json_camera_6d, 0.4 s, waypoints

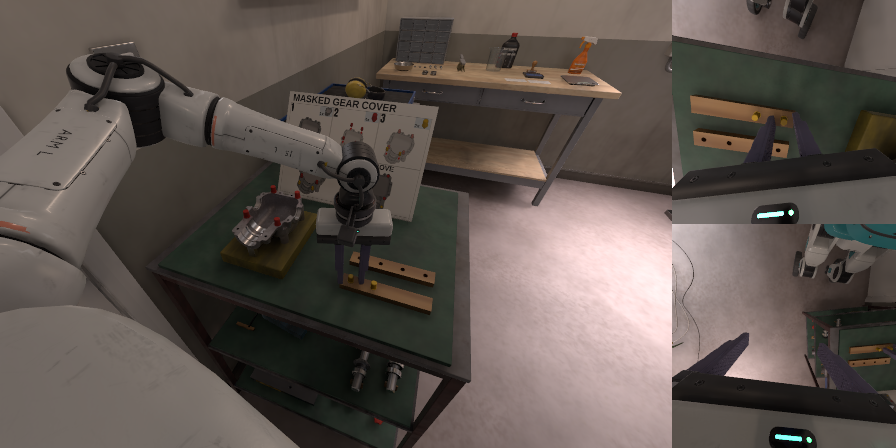R 404 115 153, 0 76 65, -83 -37 42, 128. L 31 111 574, 0 76 65, -100 -2 3, 32. Base. Head 34 41. Camera 1359, 0 -76 -65
{"right": {"position": [0.404, 0.115, 0.153], "rotation": [-0.562, 0.539, -0.627, -0.827, -0.368, 0.425], "gripper": 0.128}, "left": {"position": [0.031, 0.111, 0.574], "rotation": [-0.035, 0.651, -0.758, -0.999, -0.022, 0.027], "gripper": 0.032}, "base": [0.000, 0.000, 0.000], "head": [0.596, 0.711]}

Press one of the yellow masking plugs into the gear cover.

{"right": {"position": [0.404, 0.115, 0.153], "rotation": [-0.562, 0.539, -0.627, -0.827, -0.368, 0.425], "gripper": 0.128}, "left": {"position": [0.032, 0.111, 0.574], "rotation": [-0.036, 0.652, -0.758, -0.999, -0.022, 0.028], "gripper": 0.000}, "base": [0.000, 0.000, 0.000], "head": [0.596, 0.711]}
